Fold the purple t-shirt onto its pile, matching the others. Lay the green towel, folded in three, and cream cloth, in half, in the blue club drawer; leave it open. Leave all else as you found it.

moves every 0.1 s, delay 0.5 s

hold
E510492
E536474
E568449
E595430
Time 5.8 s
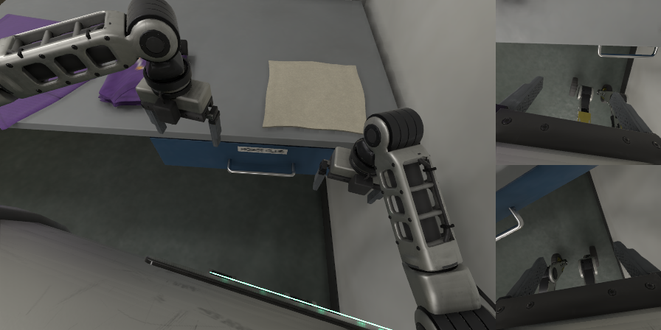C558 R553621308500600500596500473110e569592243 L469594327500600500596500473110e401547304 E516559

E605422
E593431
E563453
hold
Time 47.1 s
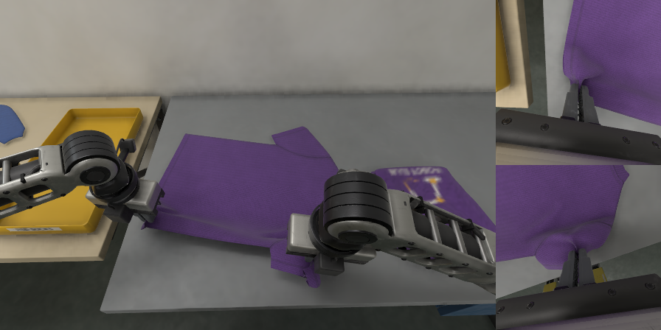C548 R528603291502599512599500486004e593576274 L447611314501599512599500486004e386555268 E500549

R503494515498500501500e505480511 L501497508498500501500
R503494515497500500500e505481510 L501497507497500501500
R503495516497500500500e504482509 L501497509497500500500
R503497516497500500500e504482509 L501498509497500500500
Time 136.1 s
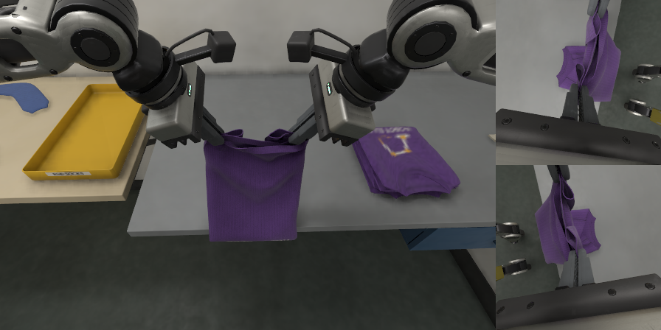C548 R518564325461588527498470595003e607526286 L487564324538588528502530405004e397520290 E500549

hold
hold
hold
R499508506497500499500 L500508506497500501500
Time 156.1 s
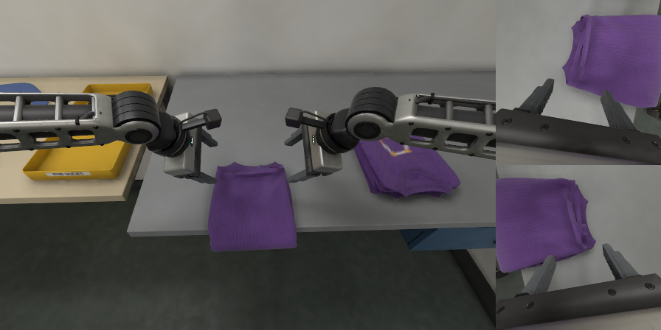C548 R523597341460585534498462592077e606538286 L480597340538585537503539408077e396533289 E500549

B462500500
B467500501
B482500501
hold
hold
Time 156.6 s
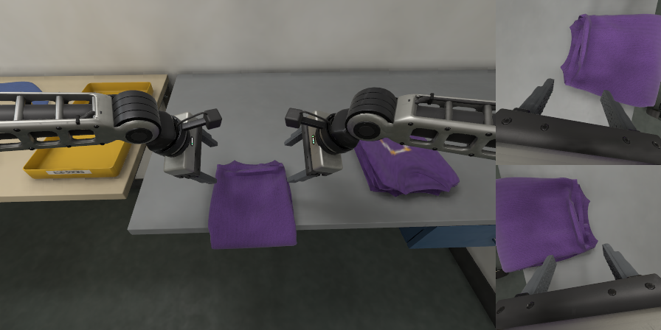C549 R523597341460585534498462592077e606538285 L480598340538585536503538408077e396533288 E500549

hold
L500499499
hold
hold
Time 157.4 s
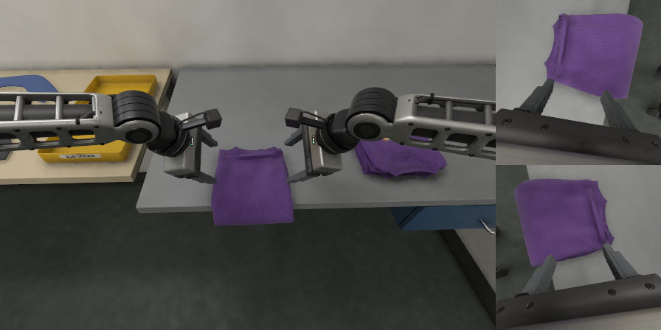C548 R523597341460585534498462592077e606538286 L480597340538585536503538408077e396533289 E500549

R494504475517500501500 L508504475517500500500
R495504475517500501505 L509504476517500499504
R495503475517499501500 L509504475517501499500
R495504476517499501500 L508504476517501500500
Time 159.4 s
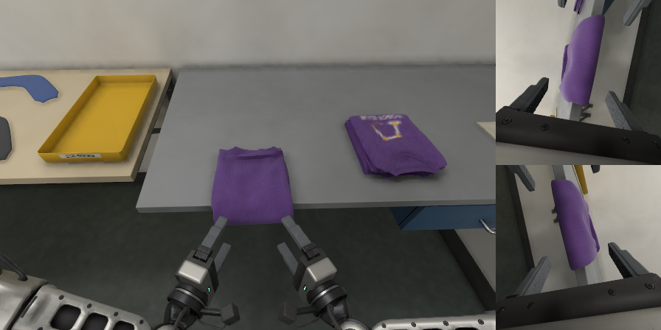C548 R519621309457507590500400508094e603578257 L488621308538507592500600492093e407579269 E500549

R499500514 L500501514
hold
R501500500 L500499500
hold
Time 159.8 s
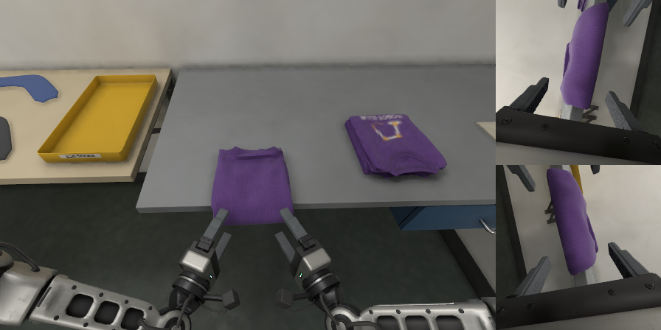C548 R518622319457504590500400505094e601578261 L487622318538504592500600495093e408577273 E500549

hold
hold
R500499500501500500479 L500499500500500500479
R499499501501501500461 L500499501500500501462
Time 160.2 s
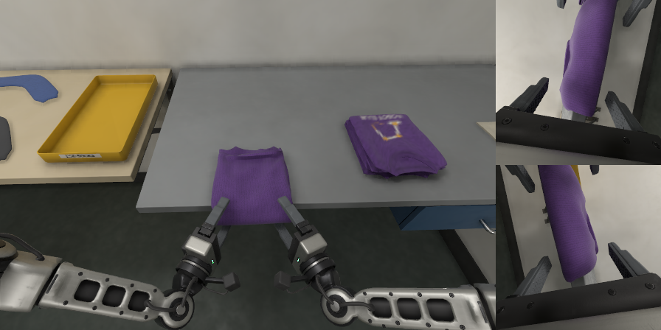C548 R518622324457504590500400504094e600578262 L487622323538504592500600496093e408577274 E500549

R499499500 L500499500
R500499498500500500484 L500498498501500500484
R501499497 L500499497
R500499497 L500499497500500500500
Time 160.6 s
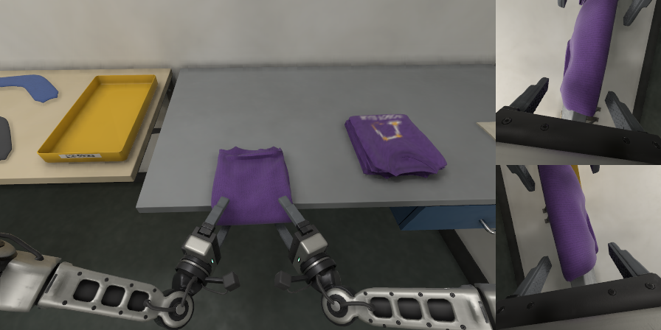C548 R518622324457504590500400504094e600578262 L487622323538504592500600496089e408576274 E500549

R500499498
L500500499
hold
R500500500500500500489 L500500500500500500489
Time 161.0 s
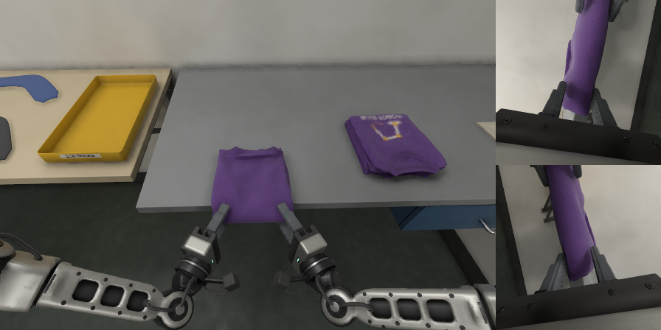C548 R518621323457503590500400504040e600578262 L487621322538503592500600496039e408576274 E500549

L500500500
R500500499
L500500499
hold
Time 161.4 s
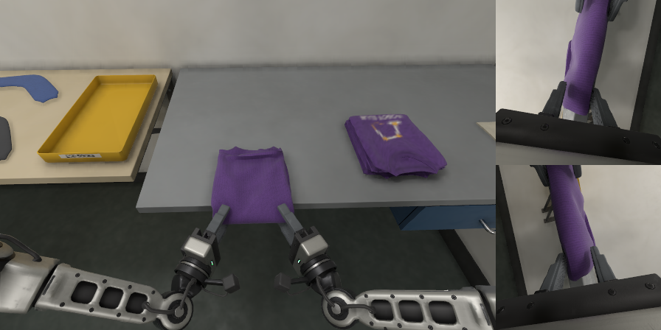C548 R518621323457503590500400504040e600578262 L487621322538504592500600496039e408576274 E500549

hold
hold
hold
hold
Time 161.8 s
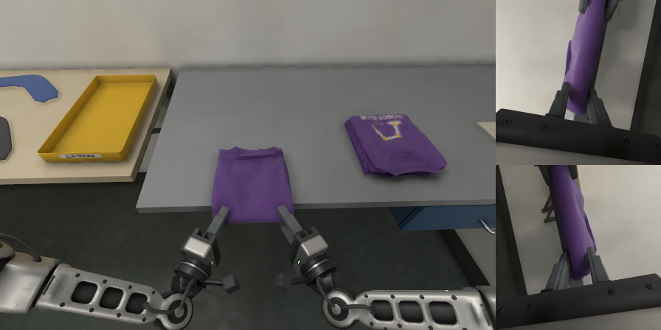C548 R518621322457503590500400504029e600578262 L487621322538504592500600496028e408576273 E500549

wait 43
R500500500500500499490 L500500501500500500490
R500500500500500499490 L501500501500500499490
R500499500500500500491 L501499501500500499490
R500499500500500500490 L500500500
R500500500500500500494
R500501500500500500495
L500500500500500501491
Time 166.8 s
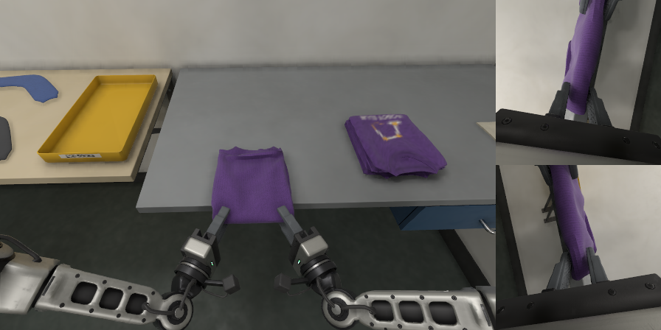C548 R518621322457504590499400504019e600578262 L487621322538504592500600496028e408577273 E500549

R500500500 L500500500500500500491
L500500500500500500495
L500500500500500500495
hold
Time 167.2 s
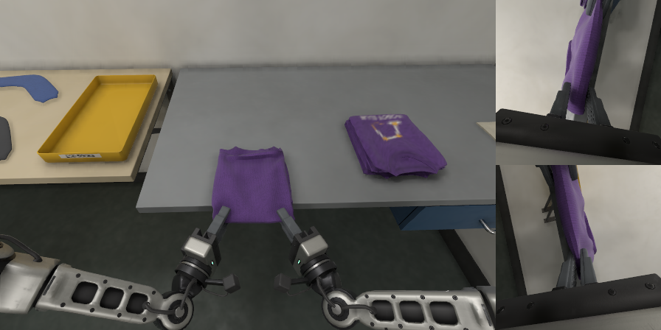C548 R518621322457504590499400504008e601578262 L487621322538503592501600496018e408577273 E500549

hold
R501491503494500500500 L499490502494500500500
R501481505489500500500e514484505 L499481504489500500500
R500476505488500500500e515481507 L500476505488500500500
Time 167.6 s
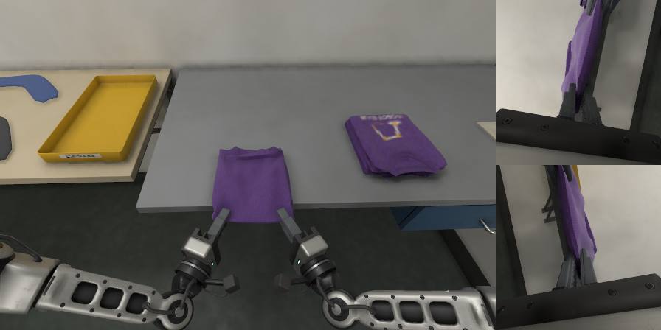C548 R518621322457504590499400504008e600578262 L487621322538504592500600496008e408577273 E500549

R500477504488500500500 L500477504488500500500
R500477504487500500500 L500477504488500500500e488479509
R500477504487500500500 L500477504488500500500e490479509
R500479506489500500500 L499479506489500499500e491480508
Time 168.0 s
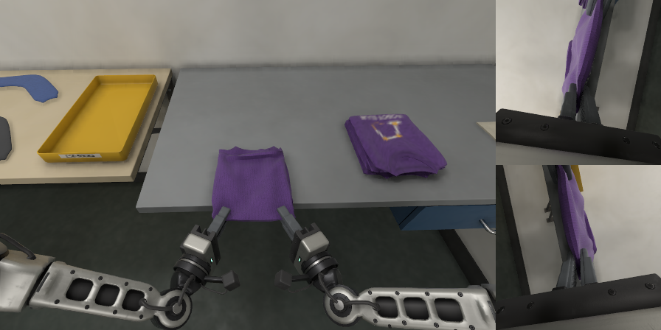C548 R518617323457511590500401512008e604575262 L487617323538511592500599488008e404573274 E500549

R500481508490500500500 L499481507489500499500
R500482509490500500500 L500481509490500500500
R500482509490500500500 L500481509490500500500
R500482508490500500500 L500482509490500500500
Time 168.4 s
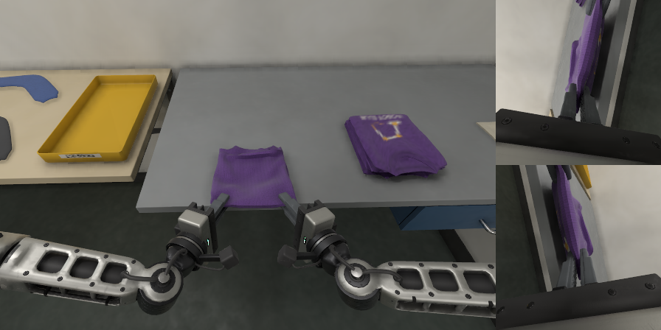C548 R518608325457526587499404528008e608569264 L487608324538525589500596472008e400567277 E500549

R500481508490500500500 L500482508490500500500
R500481509490500500500 L500481508490500500500
R500482509489500500500 L499481509490500500500
R500482510489500499500 L499482510490500500500
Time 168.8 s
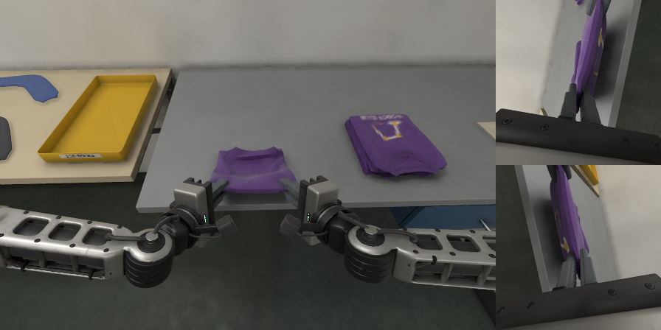C548 R518598329457540581499410544008e611559270 L487598328539540583501590456008e396556281 E500549

R500482511490500499500 L500482511490500500500e500473509
R500482512490500500500 L500482512490500500500
R500482511490500500500e498475512 L500482511490500499500
R500482511490500500500 L499482511489500500500
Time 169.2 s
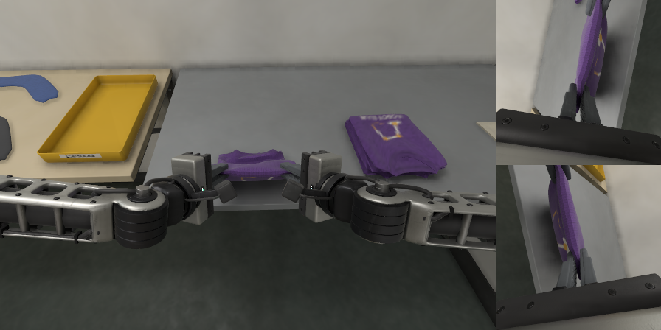C548 R518591332457550575499417555007e611553274 L487591331539551577501583445008e395550284 E500549

R500482511490500500500 L499481511489500500500
R500481512489500500500 L500481512490500500500
R500481511489500500500 L500481511490500500500
R500480510490500500500 L499480510490500500500
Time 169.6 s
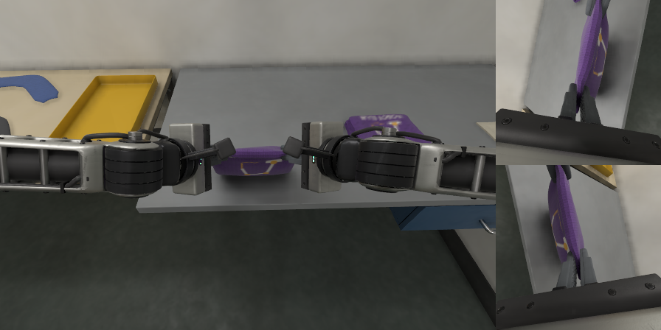C548 R518582337457562565498427568007e610541281 L487582336539562568502573432008e395536288 E500549

R500480510491500499500 L500479510491500500500
R500479510491500499500 L500480509491500500500
R500479509491500500500 L499480509491500500500
R500479509491500500500 L499479510491500499500
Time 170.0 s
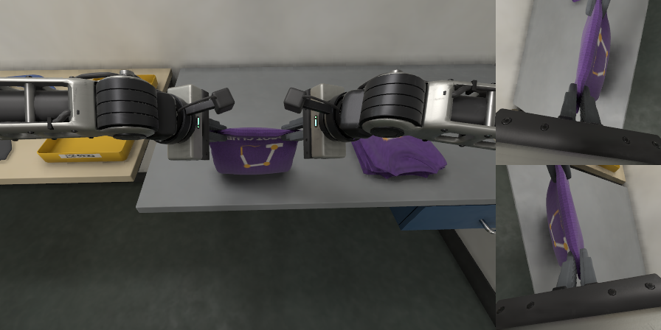C548 R518574342457572555498439579007e608532285 L487574341539572557502562421008e396527290 E500549

R500479508492500500500 L500479508491500500500e507487504
R500479502493500500500 L500479502493500500500e505486502
R501479496495500500500 L500478495495500500500
R500479492495500500500 L500478492496500500500
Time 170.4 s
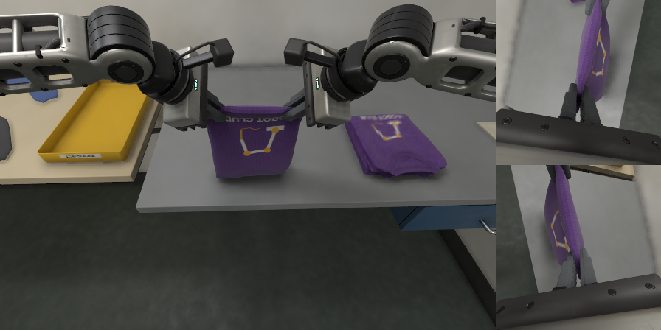C548 R518565347458579545498450586007e605526289 L487565346539579547502550414008e399520291 E500549

R500479492495501500500 L500479492495500500500
R500479493496501499500 L500480493495499500500
R501480493496500499500 L500481493496500500500
R500488495 L500487495
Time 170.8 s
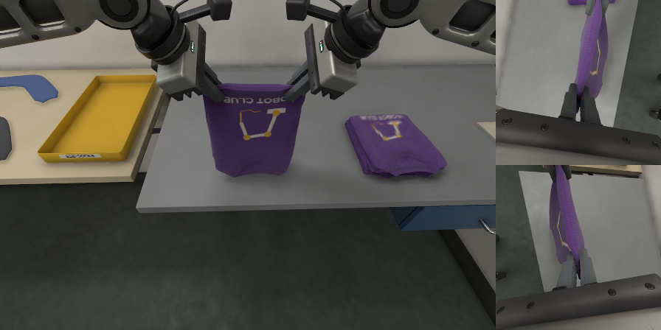C548 R518557348458583537497459591007e602523291 L487557347540583539502542409008e401516292 E500549

R500496499 L500495498499500500500
hold
hold
hold
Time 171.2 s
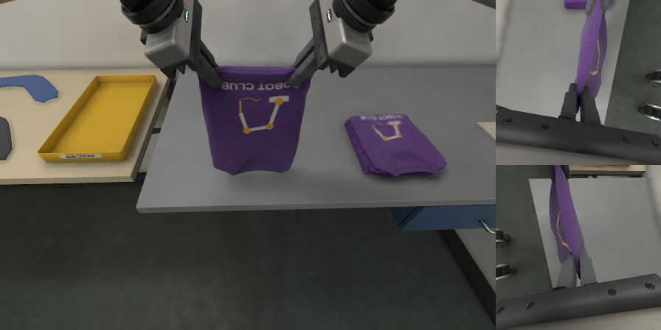C548 R518548345459585531498464593007e601518291 L487548344540585533502536407008e401512292 E500549

hold
hold
hold
hold
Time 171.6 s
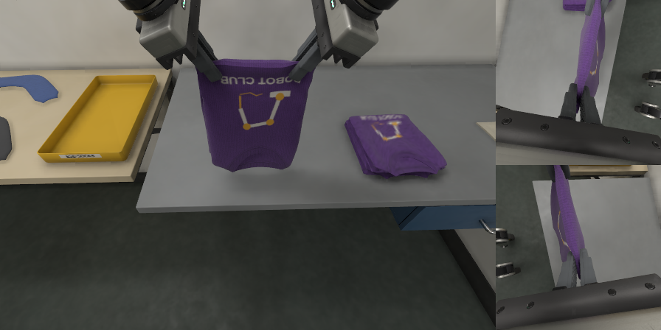C548 R518546344458586530497466594007e601517291 L487546343540586532502534406008e402511292 E500549

hold
hold
hold
L500500500
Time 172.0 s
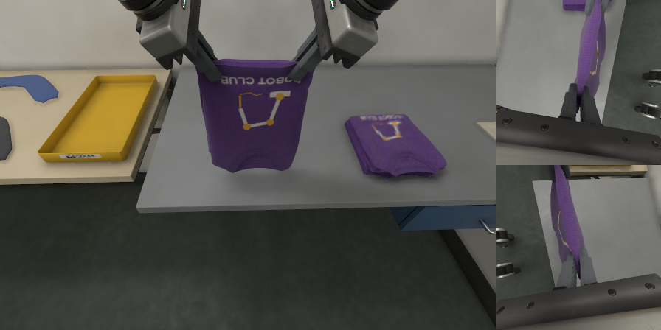C548 R518546344458586530497466594007e601517291 L487546343540586532502534406008e402511292 E500549

hold
hold
hold
hold
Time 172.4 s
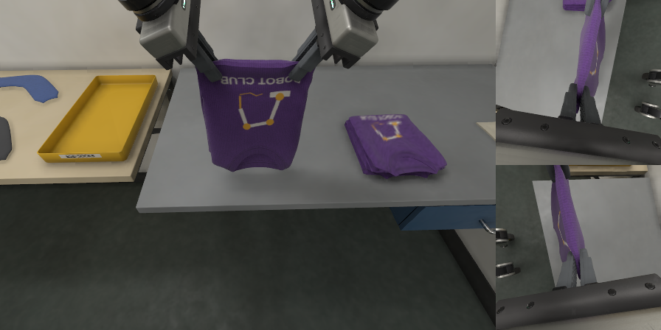C548 R518546344458586530497466594007e601517292 L487546343540586532502534406008e402511292 E500549

hold
hold
hold
hold
hold
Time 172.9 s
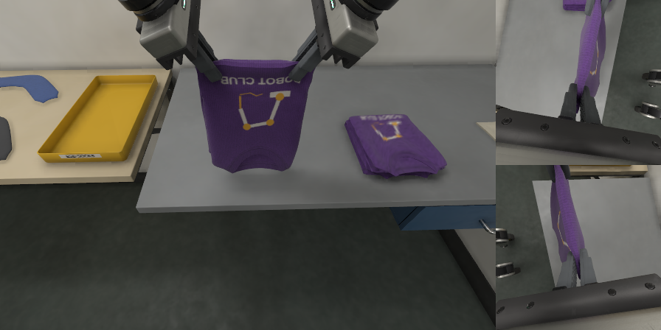C548 R518546344458586530497466594007e601517292 L487546343540586532502534406008e402511292 E500549

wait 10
R500500490498500500500e503496497 L499500490498500500500
R499501479496500500500 L499501480496500500500
R499500475496500499500 L499500475496499500500
R500500475496500499500 L500500476496499501500
R499500476496500499500 L500501476496500501500e496495495
R499501476496500499500 L499501476496500501500e494495494
R499501475496500499500 L499501476496500500500e495497495
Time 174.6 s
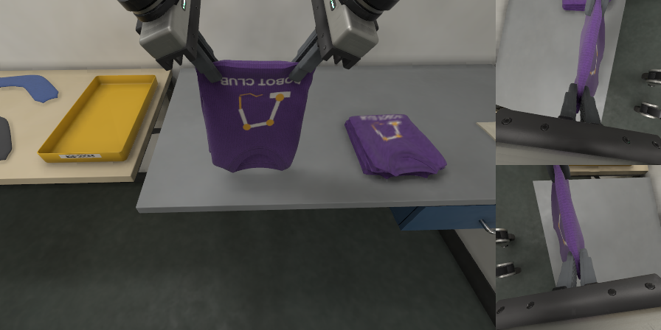C549 R518546342458586529497467594007e601516291 L487546341540586531502533406008e401511292 E500549

R499500475496501500500 L500501476496500500500
R500501476496500500500 L500501476495500501500
R500501476496500499500 L499500476495500501500
R499500476496500499500 L499500475496500501500
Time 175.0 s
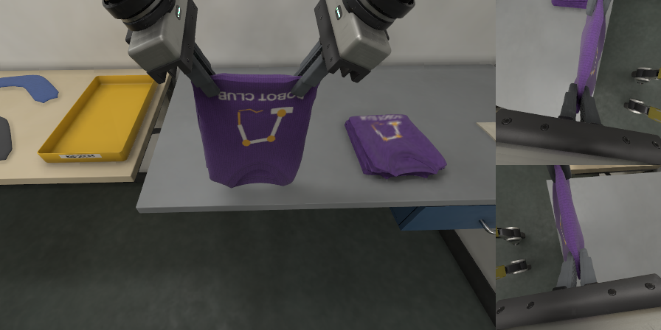C548 R517546330460588524497473596007e604515289 L486546329539588526503527404008e398509289 E500549

R498500475496500499500e502495497 L499501475496500500500
R499501475495500499500e502495497 L500501476496500500500
R499501476495500499500e501496498 L500501477496500501500
R499500476496500499500e502497498 L499500476496500501500
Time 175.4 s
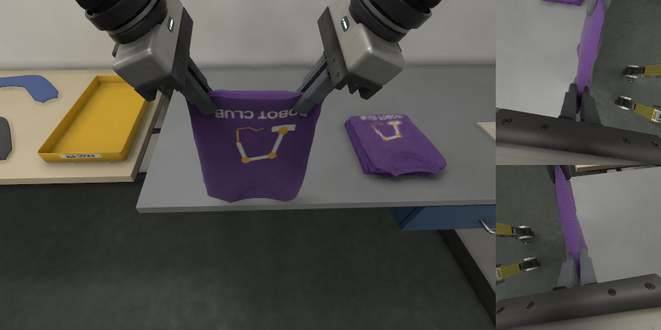C548 R517547321460590520498477597007e606515287 L486547320538590522503522403008e397509288 E500549

R500500477496500499500e503496497 L499500477496500500500
R500500486e502497498 L500500486497500500500
R500501496499500500500e501499499 L500500495
R500501500e501502500 L500501500
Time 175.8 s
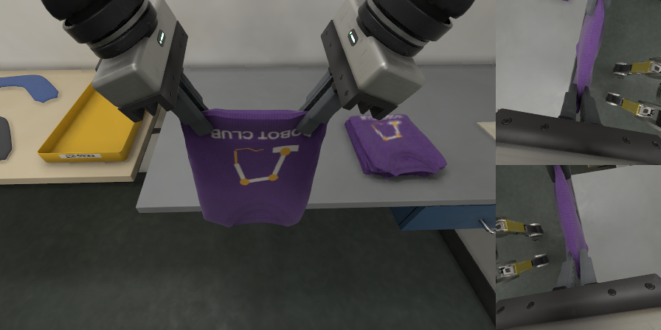C548 R517547310462591515498483599007e607513286 L486547310538591517503517401008e396508286 E500549

hold
hold
hold
hold
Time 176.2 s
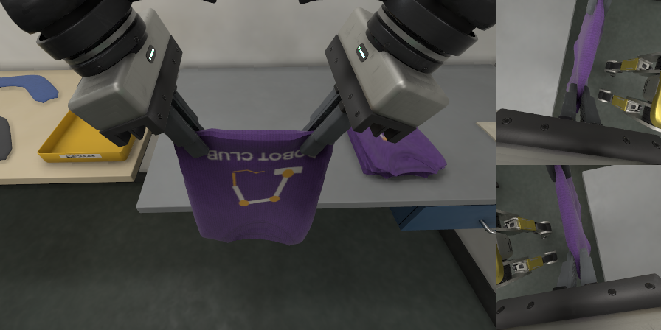C548 R517547302463592510498488599007e607512285 L486547301537592512503512401008e395507285 E500549

B501500496
B501500490
B501500482
B501500474
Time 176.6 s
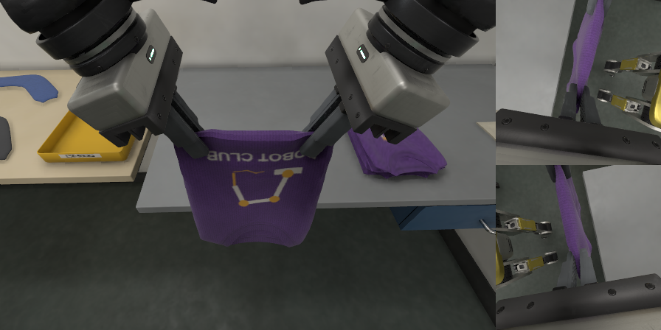C548 R517547302462592510498488599007e607512285 L486547301537592512503512401008e395507285 E500549

B502500467
B503500460
R501500500 L501500500 B503500454
B503500448
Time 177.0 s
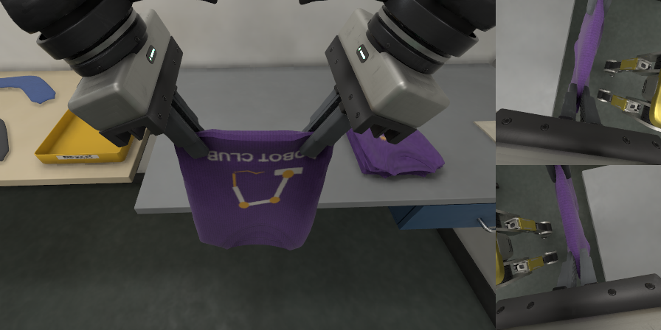C548 R517547302463592510498488599007e608512284 L486547301537592512503511401008e395507286 E500549

B504500442
B504500436
B504499431
B505499428
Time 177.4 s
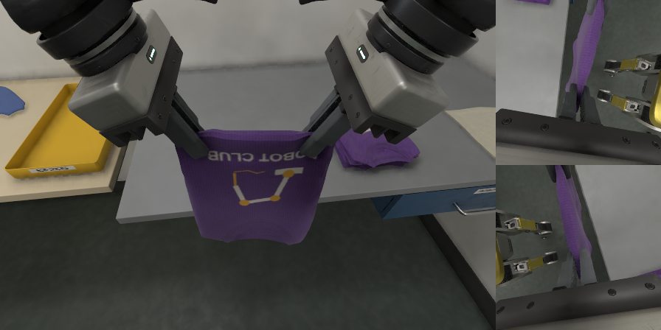C548 R517547302463592510498488599007e607512285 L486547301537592512503512401008e395507285 E500549

L501499500 B505500424
B505500421
B505500419
B505499418
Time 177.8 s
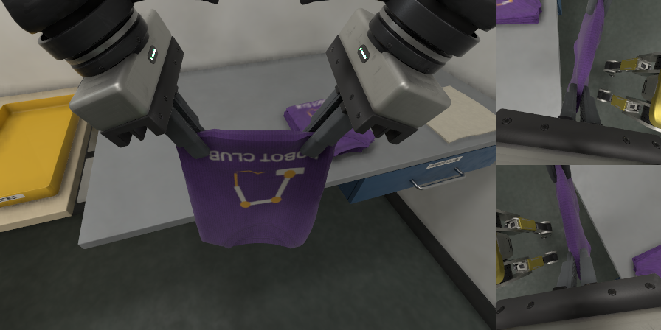C548 R517547302463592510498488599007e607512285 L486547301537592512503511401008e395507285 E500549

R501500500500501500500 B505499416
B505500416
B505500417
B505500418
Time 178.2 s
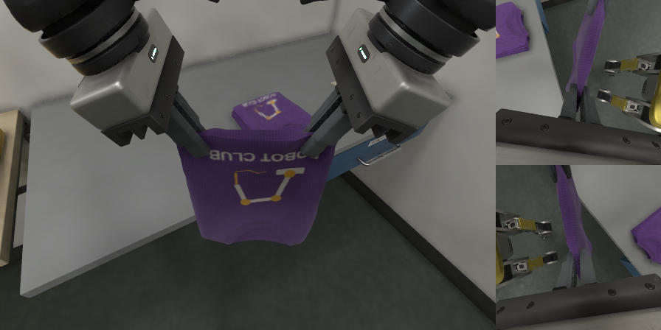C548 R517547302463592510497488599007e609512282 L486547301537592512503511401007e397507289 E500549

B505500419
B505500422
B505499426
B505499429
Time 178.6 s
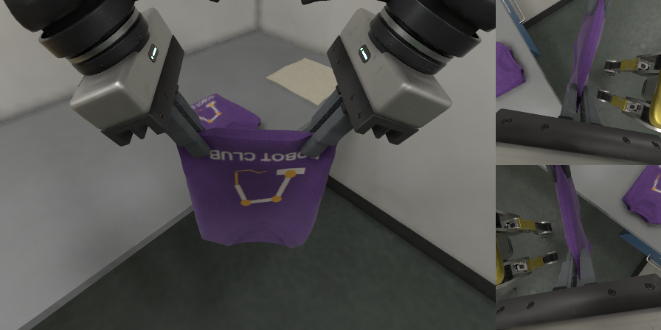C548 R517547302462592510498488599007e607512285 L486547301537592512503511401007e395507285 E500549

B504500433
B504500439
L499500499 B504500444
R499500500 B503500450
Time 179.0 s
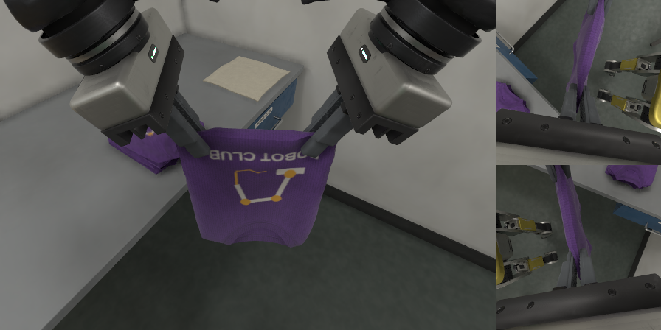C548 R517547302462592510498488599007e607512285 L486547301537592512503511401007e395507285 E500549

B503500456
B502500463
L499500500 B502500470
B501500478
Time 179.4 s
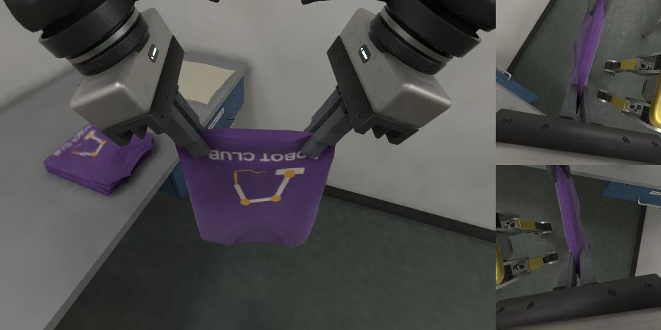C548 R517547302463592510498488599007e609512283 L486547301537592512503511401007e396507288 E500549

B501500485
R499500500500499500500 B501500492
B503500498
B511500500
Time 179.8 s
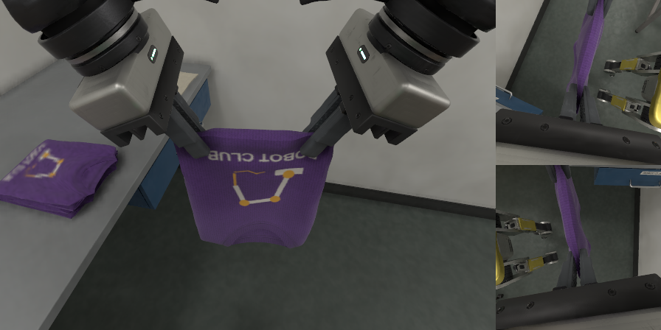C548 R517547301463592510498488599007e607512285 L486547301537592512503511401007e395507285 E500549

B522500500
B534500500
B544500500
B552500500
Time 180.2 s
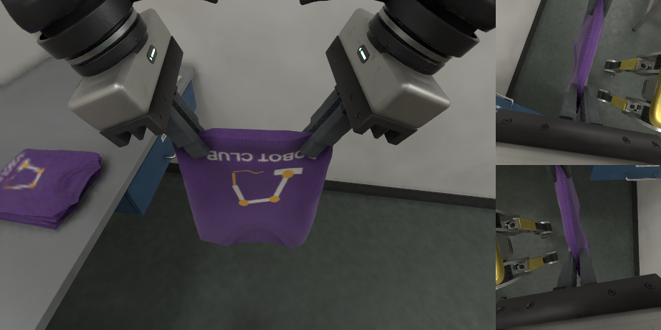C548 R517547302462592510497488599007e607512285 L486547301537592512503511401007e395507285 E500549

R500500501 B558500500
B563500500
B566500500
B566500500
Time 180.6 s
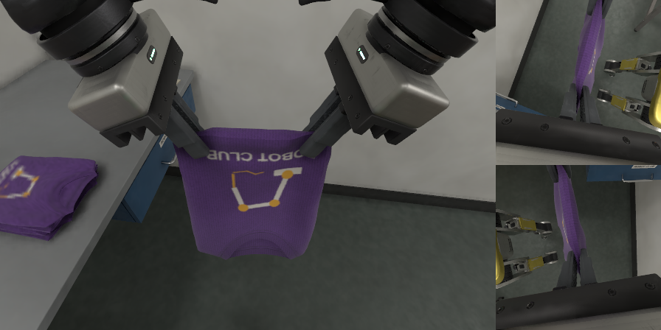C548 R517547302462592510497488599007e607512285 L486547301537592512503512401007e395507286 E500549

B564500500
B561500500
B556500500
B550500500
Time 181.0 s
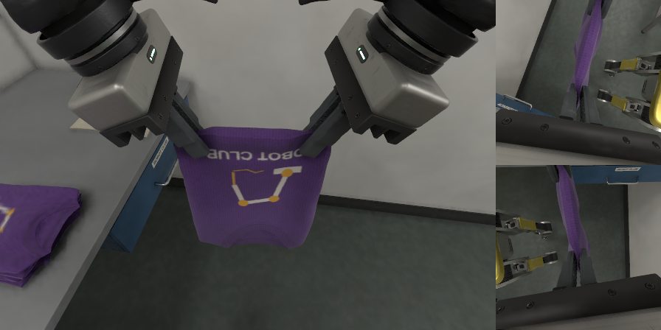C548 R517547302462592510497488599007e607512289 L486547301537592512503512401007e395507289 E500549

B541500500
B531500500
B520500500
B509500500
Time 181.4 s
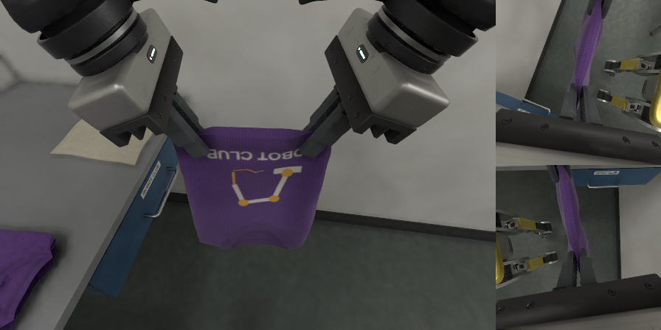C548 R517547302462592510497488599007e607512285 L486547301537592512503511401007e395507285 E500549

B502500503
B500500508
B501500516
R500500501500501500500 L499500501 B502500524
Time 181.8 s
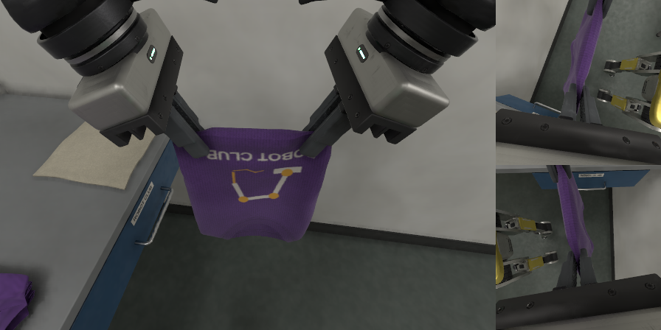C549 R517547301462592510497488599007e607512285 L486547301537592511503511401007e395507285 E500549

B503500531
R499500500500500500500 B504500537
B505500544
B505500551
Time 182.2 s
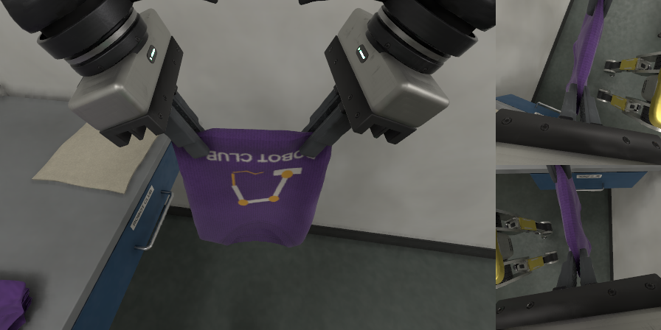C548 R517547302462592510497488599007e606512286 L486547301537592512503511401007e394507285 E500549

L499500500 B505500556
B505500561
B506500566
B506501571
